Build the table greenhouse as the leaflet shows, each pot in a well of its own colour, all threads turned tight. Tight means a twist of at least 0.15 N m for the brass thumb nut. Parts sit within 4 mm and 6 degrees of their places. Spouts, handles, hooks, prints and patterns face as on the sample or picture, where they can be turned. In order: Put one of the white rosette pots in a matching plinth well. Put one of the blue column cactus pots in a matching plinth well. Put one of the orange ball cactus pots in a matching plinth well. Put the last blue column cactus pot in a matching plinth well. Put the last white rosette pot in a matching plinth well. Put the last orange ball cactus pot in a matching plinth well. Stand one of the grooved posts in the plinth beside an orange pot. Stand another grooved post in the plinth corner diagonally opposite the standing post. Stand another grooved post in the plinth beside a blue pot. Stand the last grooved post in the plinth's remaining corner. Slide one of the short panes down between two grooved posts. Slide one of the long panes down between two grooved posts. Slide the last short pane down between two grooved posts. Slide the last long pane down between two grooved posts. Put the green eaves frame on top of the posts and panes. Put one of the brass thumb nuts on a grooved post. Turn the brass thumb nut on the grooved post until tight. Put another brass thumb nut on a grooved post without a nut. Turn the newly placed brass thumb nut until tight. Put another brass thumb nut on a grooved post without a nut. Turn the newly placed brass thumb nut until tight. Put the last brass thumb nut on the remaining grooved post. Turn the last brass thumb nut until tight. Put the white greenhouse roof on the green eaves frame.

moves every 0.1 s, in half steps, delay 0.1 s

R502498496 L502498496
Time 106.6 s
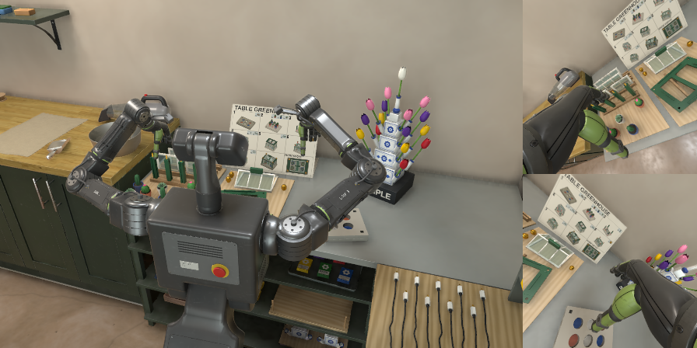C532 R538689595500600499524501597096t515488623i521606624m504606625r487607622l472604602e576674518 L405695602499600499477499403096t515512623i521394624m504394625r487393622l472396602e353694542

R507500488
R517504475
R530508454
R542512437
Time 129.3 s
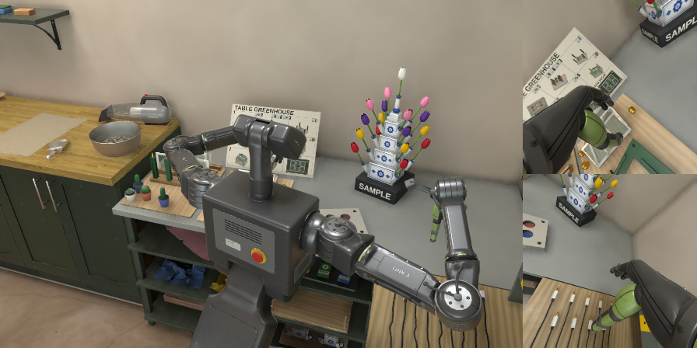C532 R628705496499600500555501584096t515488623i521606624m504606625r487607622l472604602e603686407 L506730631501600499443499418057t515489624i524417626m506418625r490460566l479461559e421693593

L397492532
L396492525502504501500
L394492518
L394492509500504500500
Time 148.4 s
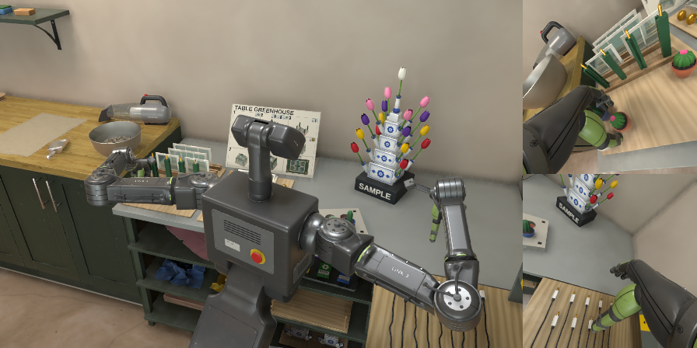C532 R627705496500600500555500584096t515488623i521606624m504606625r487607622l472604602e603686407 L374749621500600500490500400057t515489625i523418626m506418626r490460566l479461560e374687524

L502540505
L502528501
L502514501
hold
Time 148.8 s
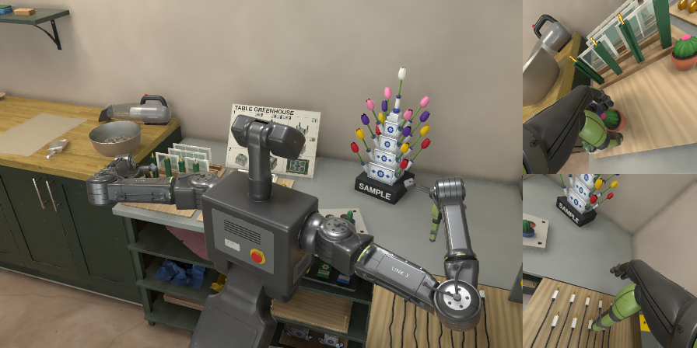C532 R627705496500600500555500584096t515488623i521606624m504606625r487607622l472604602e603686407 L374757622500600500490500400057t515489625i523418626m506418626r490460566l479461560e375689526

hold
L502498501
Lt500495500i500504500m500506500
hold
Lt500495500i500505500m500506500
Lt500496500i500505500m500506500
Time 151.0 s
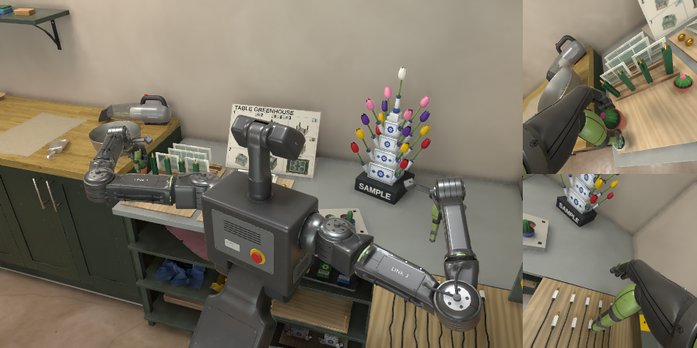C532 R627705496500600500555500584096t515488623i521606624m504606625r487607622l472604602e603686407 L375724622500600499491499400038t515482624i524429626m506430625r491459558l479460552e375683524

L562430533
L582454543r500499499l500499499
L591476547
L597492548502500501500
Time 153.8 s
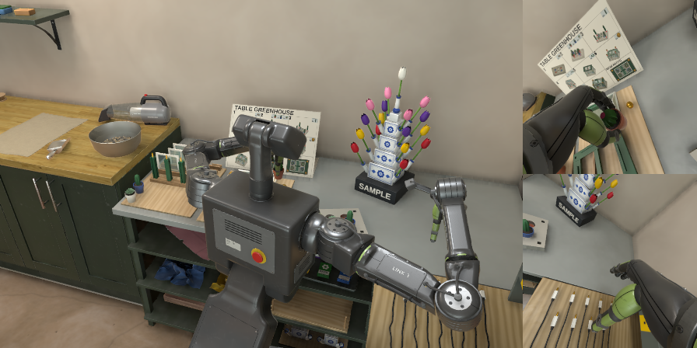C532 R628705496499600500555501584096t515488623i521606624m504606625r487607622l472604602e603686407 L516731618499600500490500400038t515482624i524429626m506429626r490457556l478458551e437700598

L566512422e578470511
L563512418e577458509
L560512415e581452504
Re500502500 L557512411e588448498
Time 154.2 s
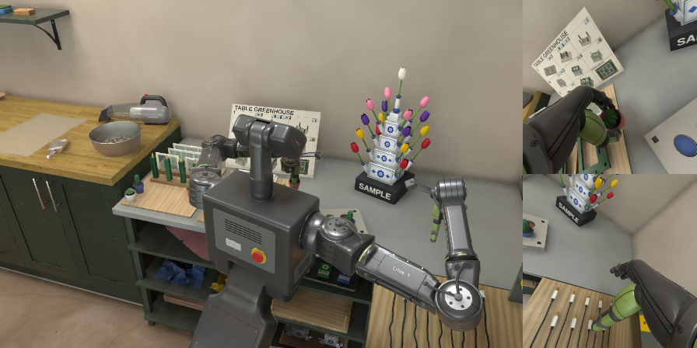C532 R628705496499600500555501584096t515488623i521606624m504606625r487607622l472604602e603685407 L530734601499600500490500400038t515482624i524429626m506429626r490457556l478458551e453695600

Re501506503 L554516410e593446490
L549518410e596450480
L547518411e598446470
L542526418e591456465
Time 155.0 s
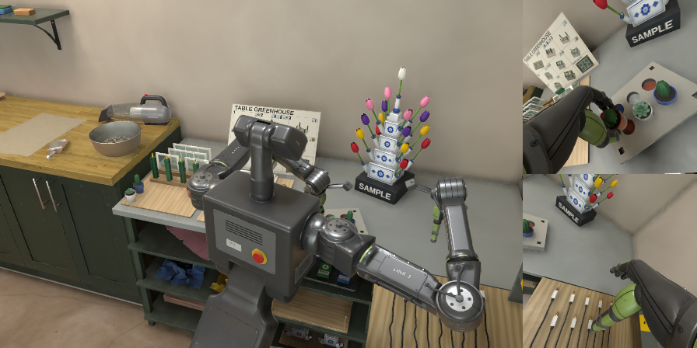C532 R628705496499600500555501584096t515488623i521606624m504606625r487607622l472604602e604686407 L549745568499600500491500400038t515482624i524429626m506429626r490457556l478458551e489679592

Le505508498
hold
hold
hold
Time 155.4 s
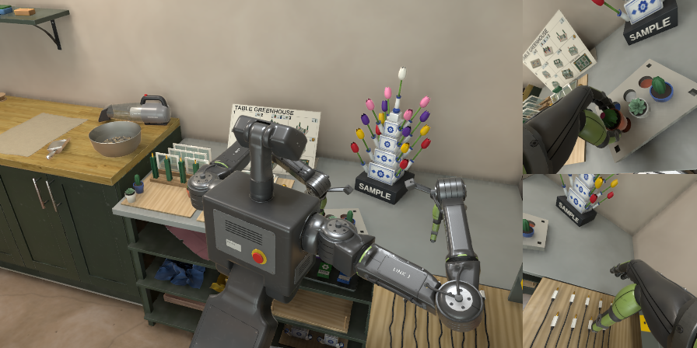C532 R628705496499600500555501584096t515488623i521606624m504606625r487607622l472604602e604686407 L549746567499600500490500400038t515482624i524429626m506429626r490457556l478458551e491681591

hold
L496498500
L494498499
hold
hold
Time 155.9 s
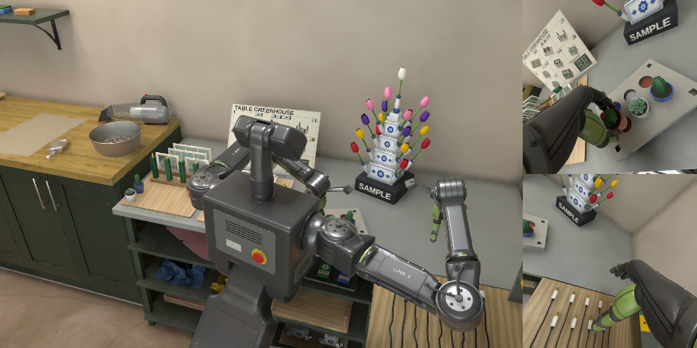C532 R628705496499600500555501584096t515488623i521606624m504606625r487607622l472604602e604686407 L549746567500600500490500400038t515482624i524429626m506429626r490457556l478458551e491681591

hold
L497508501
L497522503
L498532504
L499534502
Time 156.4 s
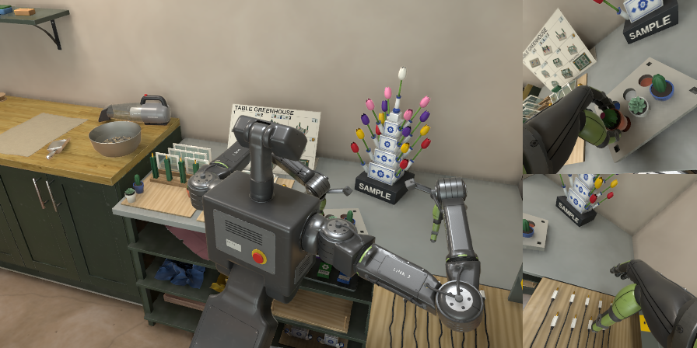C532 R628705496499600500555501584096t515488623i521606624m504606625r487607622l472604602e604686407 L549750568499600500490499400038t515482624i524429626m506429626r490457556l478458551e491684592

L498532499
L497522501
L497512501
Lt502485497i499508498
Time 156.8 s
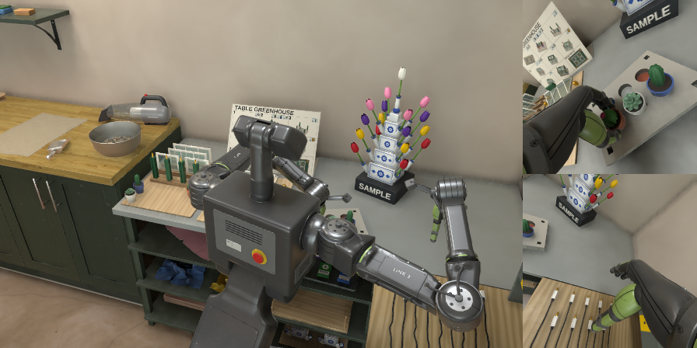C532 R628705496499600500555501584096t515488623i521606624m504606625r487607622l472604602e604686407 L549756568499600500490499400038t515482624i524429626m506429626r490457556l478458551e491687591

hold
L498498499
Lt501488498i499505499m500506498
Lt500496500i500502500m500502500
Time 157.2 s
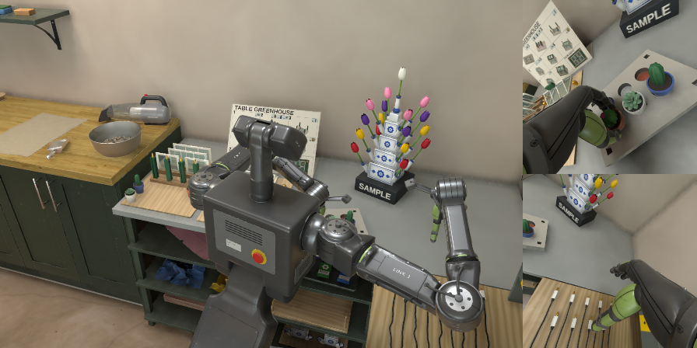C532 R628705496499600500555501584096t515488623i521606624m504606625r487607622l472604602e604686407 L549756568499600500490500400038t515482624i523429625m506430625r490457556l478458551e491687591

Lt500501500i500499500m500499500
Lt500503500i500497500m500497500
Lt500504500i500495500m500495500
Lt500509500i500489500m500487500r500502503l501502503
Lt500504500i500491500m500490500r500501503l500501503
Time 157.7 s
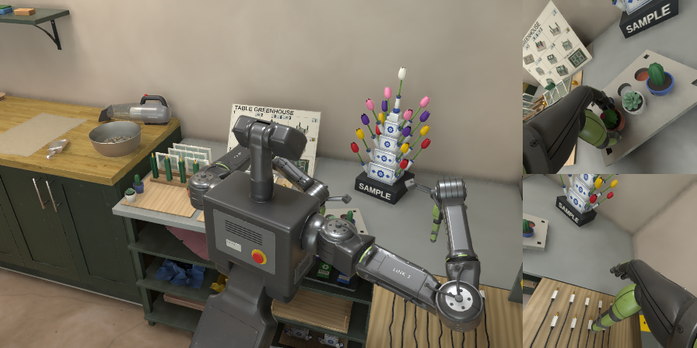C532 R628705496499600500555501584096t515488623i521606624m504606625r487607622l472604602e604686407 L549756568500600500490500400047t514486624i524425626m506425626r490457556l478458551e491687591

Li500495500r500502506l500501504
L497496501m500499500r500500504l500501502
L497480501r500500504l500500502
L496458500r500500502l501502503
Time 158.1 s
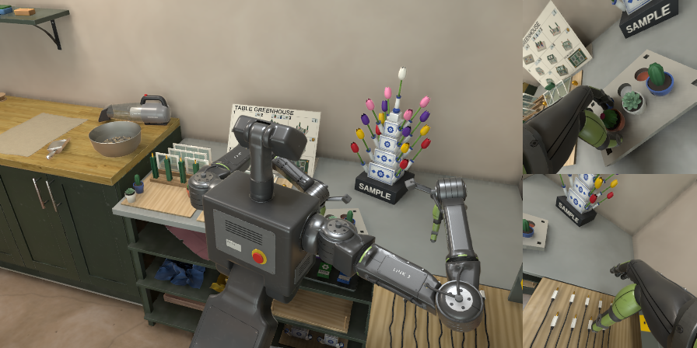C532 R628705496499600500555501584096t515488623i521606624m504606625r487607622l472604602e604686407 L549756568499600500490499400058t514490624i524418626m506417626r490459562l478460555e491686592

L494436504r500500502e493460501
L490422513r500500502l501501503e480448507
L480420537500502500500r500500502e459432511
L467430562500504500500r500501501e433428515
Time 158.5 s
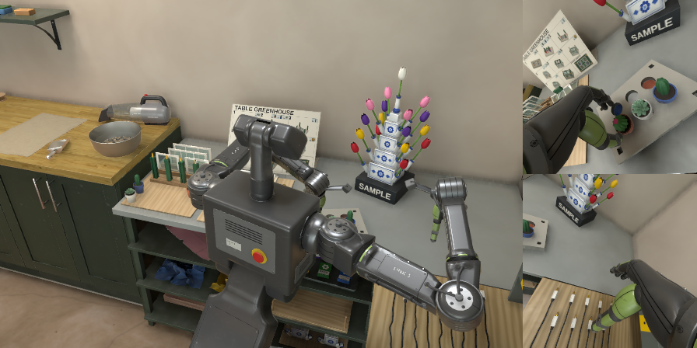C532 R628705496499600500555501584096t515488623i521606624m504606625r487607622l472604602e603686407 L548742570500600500490500400058t514490624i524418626m506417626r490459565l479461559e486675593

L457444580500504500500e416446519
L450462587500504500500
L446474590500504500500
L445484589500506500500
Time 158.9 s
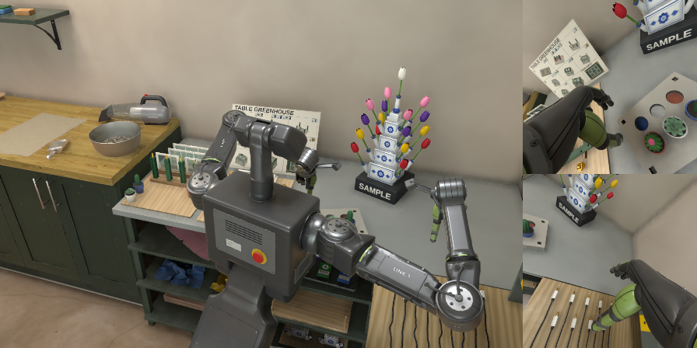C532 R628705496499600500555501584096t515488623i521606624m504606625r487607622l472604602e603686407 L538731588500600499487499401058t514490624i524418626m506417626r490460566l479461559e465668598

L442488590500506500500
L439492587501504498500
L435494586501504498500
L431494586500506500500
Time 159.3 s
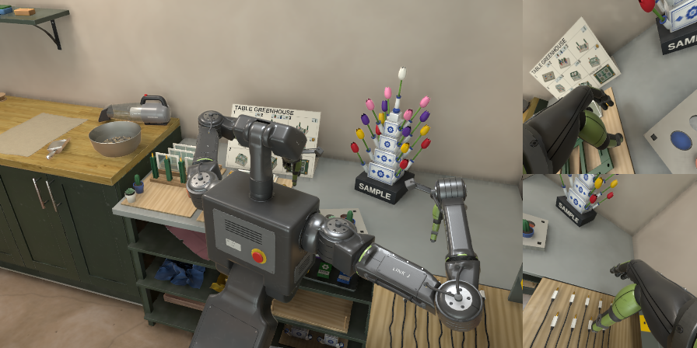C532 R628705496499600500555501584096t515488623i521606624m504606625r487607622l472604602e603686407 L528729605500600499484499401058t514490624i524418626m506417626r490460566l479461559e449670599

L428492582500506500500
L425492579502506501500
L422492576502506501500
L419492572500506500500e429508474
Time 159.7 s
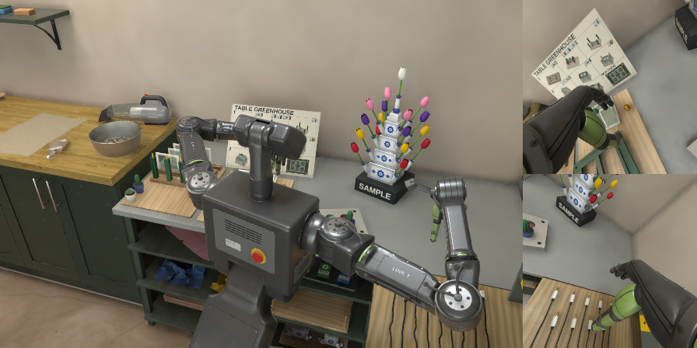C532 R628705496499600500555501584096t515488623i521606624m504606625r487607622l472604602e603686407 L511728625499600499479499402058t514490624i524418626m506417626r490460566l479461559e426675595

L415494568500506500500
L412494565503506499500
L408492557503506499500
L406492553500506500500
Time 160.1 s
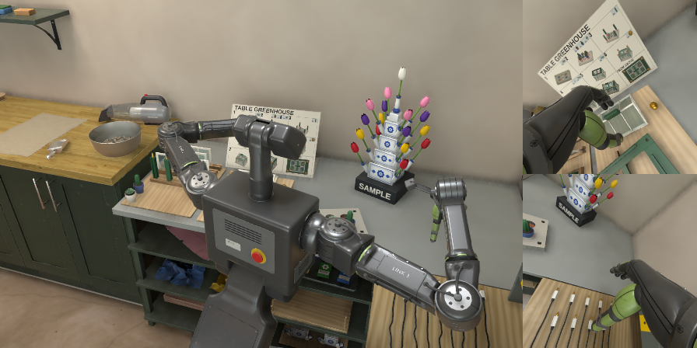C532 R628705496499600500555501584096t515488623i521606624m504606625r487607622l472604602e603686407 L492727639500600500474500403058t514490624i524418626m506417626r490460566l479461559e412678588

L403494548500506500500
L399494544500506500500
L398492535500506500500
L398492530502506501500
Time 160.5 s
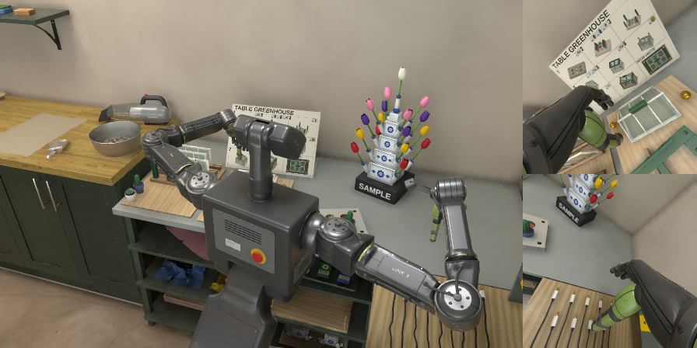C532 R628705496499600500555501584096t515488623i521606624m504606625r487607622l472604602e603686407 L474726649500600499470499405058t514490624i524418626m506417626r490460566l479461559e403681582

L394492524502508501500
L394492518500508500500
L392492513499506502500
L393494507499506502500
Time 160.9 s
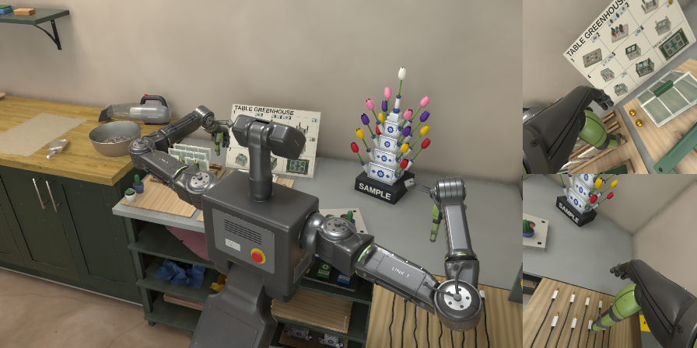C532 R628705496499600500555501584096t515488623i521606624m504606625r487607622l472604602e603686407 L448724654500600499465499406058t514490624i524418626m506417626r490460566l479461559e392685572

L392494499500506500500
L391494495502506501500
L393494491502506501500
L395494486500506500500e481518468
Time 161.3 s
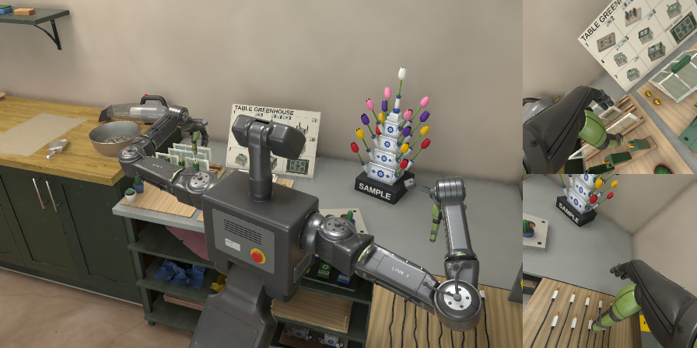C532 R628705496500600500555501584096t515488623i521606624m504606625r487607622l472604602e603686407 L427723655500600500461500408058t514490624i524418626m506417626r490460566l479461559e388687565

Re500500500 L395494481500506500500e487520470
L396494478499506502500e487518475
L399494477499506502500
L397498471499506502500
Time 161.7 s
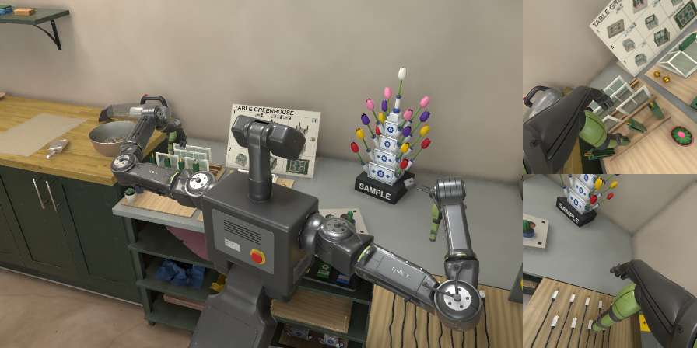C532 R627705496500600500555500584096t515488623i521606624m504606625r487607622l472604602e603686407 L401722650500600499457499410058t514490624i524418626m506417626r490460566l479461559e383692557

L399498468500506500500
L399506466500504500500
L405518464499504502500
L411530464499506502500
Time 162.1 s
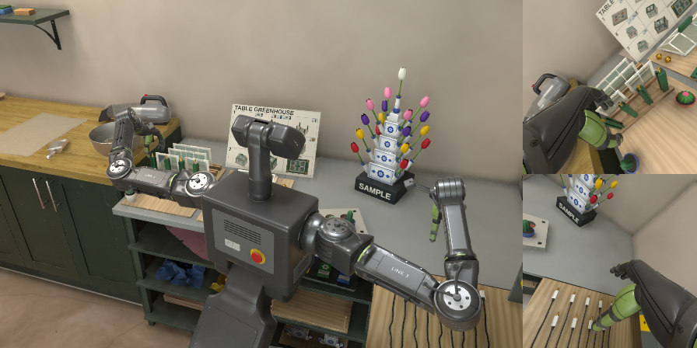C532 R627705496500600500555500584096t515488623i521606624m504606625r487607622l472604602e603686407 L379723643500600500454500411058t514490624i524418626m506417626r490460566l479461559e381693553

L426544471
L445556477e498514490
L469554487e499516493
L489542495502502501500
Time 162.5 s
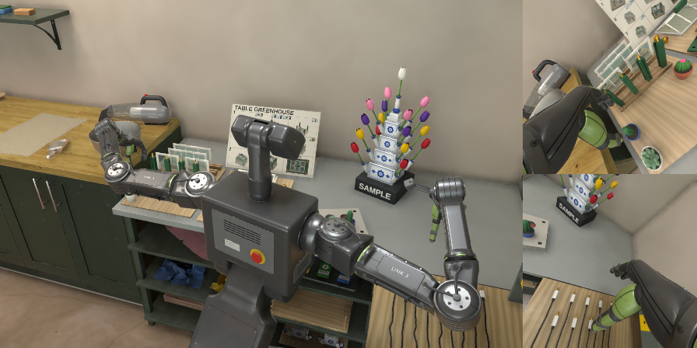C532 R627705496500600500555500584096t515488623i521606624m504606625r487607622l472604602e603686407 L364733637500600499451499413058t514490624i524418626m506417626r490460566l479461559e381696551

L498524499
hold
hold
hold
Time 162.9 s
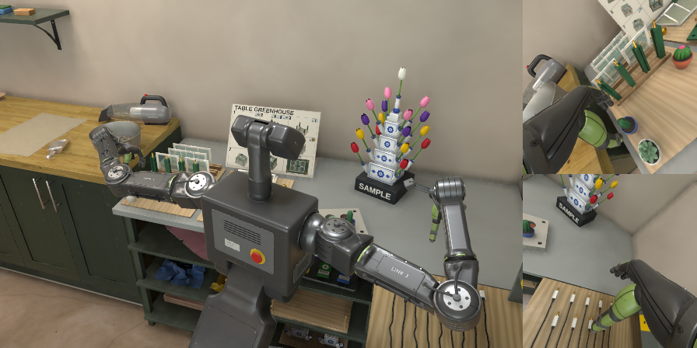C532 R627705496500600500555500584096t515488623i521606624m504606625r487607622l472604602e603686407 L363738636500600500451500413058t514490624i524418626m506417626r490460566l479461559e381697551

hold
hold
L506498501
L508498501
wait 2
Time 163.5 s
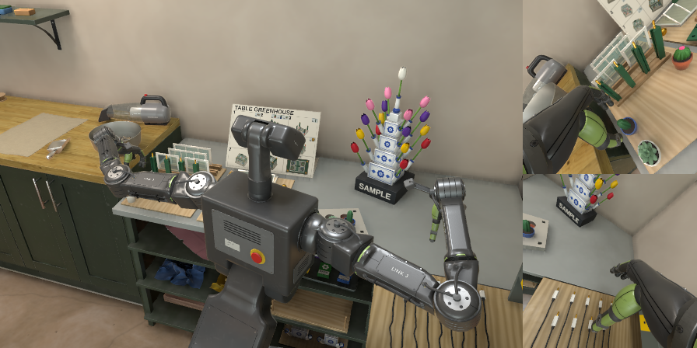C532 R627705496500600500555500584096t515488623i521606624m504606625r487607622l472604602e603686407 L364738636500600500451500413058t514490624i524418626m506417626r490460566l479461559e381697551

L502512501
L501530498497500501500
L501542498
L500548500
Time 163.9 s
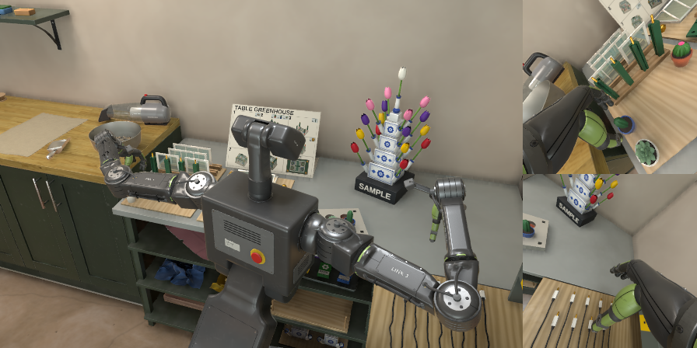C532 R627705496500600500555500584096t515488623i521606624m504606625r487607622l472604602e603686407 L364742636499600499451499413058t514490624i524418626m506417626r490460566l479461559e381697550

L500552500
L500550500
L502544501
L502532501
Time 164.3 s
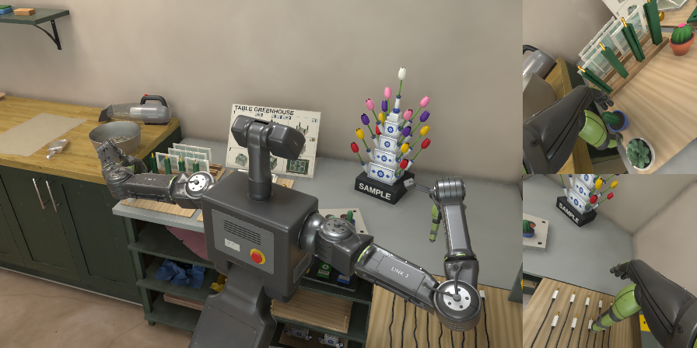C532 R627705496500600500555500584096t515488623i521606624m504606625r487607622l472604602e603686407 L363754636499600499450498413058t514490624i524418626m506417626r490460566l479461559e381699551

L502516501
hold
hold
hold
Lt501495500i500505500m500505500
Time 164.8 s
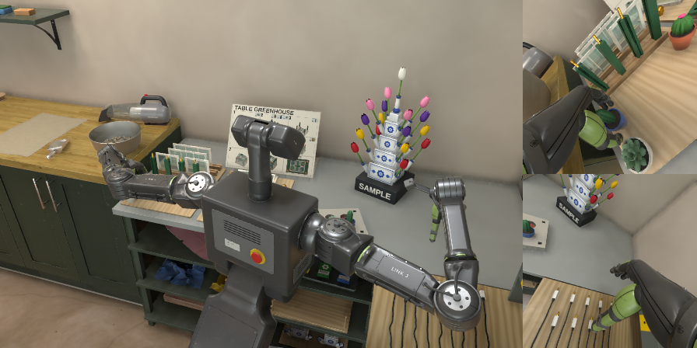C532 R627705496500600500555500584096t515488623i521606624m504606625r487607622l472604602e603686407 L363757636499600499450499413058t514490624i524418626m506417626r490460566l479461559e381700551

hold
Lt500495500i500505500m500506500
Lt500496500i500505500m500506500
Lt500496500i500505500m500506500
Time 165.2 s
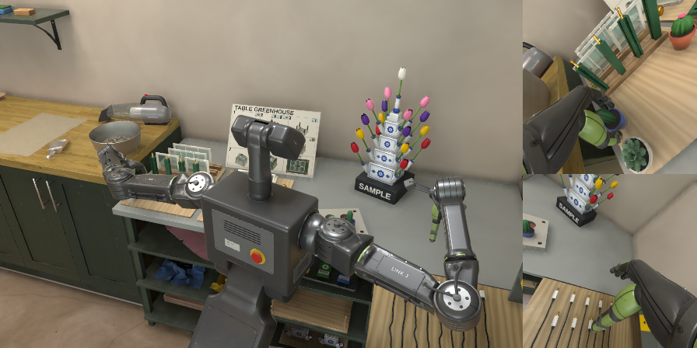C532 R627705496500600500555500584096t515488623i521606624m504606625r487607622l472604602e603686407 L363757636499600499450499413047t515485624i524423626m506423626r490460566l479461559e381700551

Lt500496500i500506500m500506500
Lt500496500i500506500m500506500
Lt500499500i500501500m500501500
Lt501493499i500502499m500502498l500500499
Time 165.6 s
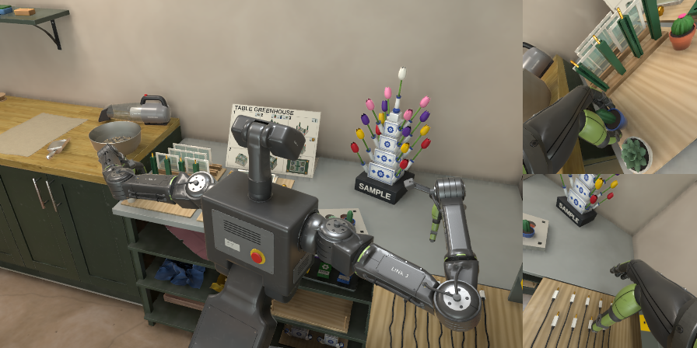C532 R627705496500600500555500584096t515488623i521606624m504606625r487607622l472604602e603686407 L363757636499600499451499413040t515483625i524428626m506429626r490460566l479461559e381700551

Lt501487498i499505499m500504498r500500497l501500498
Lt501484497i499507498m500507497l501500497
Lm500507498r500500497
L503486499t501485497i499509498m500508498r500500497l501499497
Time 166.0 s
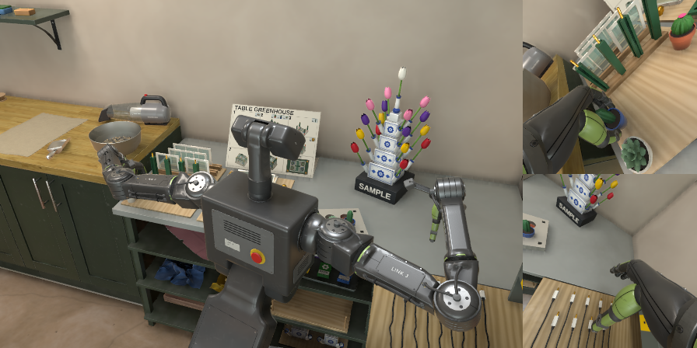C532 R627705496500600500555500584096t515488623i521606624m504606625r487607622l472604602e603686407 L363757636499600499451499413038t515481624i524428625m506429625r490460563l479461557e381700551

L503466499
L503442499r500500497l500500498
L504420500r500499497l500500498
L504404500
